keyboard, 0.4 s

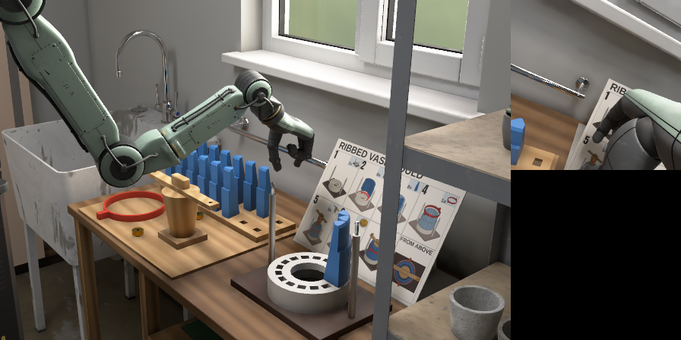R 85 581 1596, -5 99 16, 89 -3 45, 22, tips 19 28 148, 20 84 150, 8 53 89, -13 48 80. Camera 814, 0 35 94, 100 0 0

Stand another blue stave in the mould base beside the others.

> a35 f9 w85 i9 q7 j4 x1
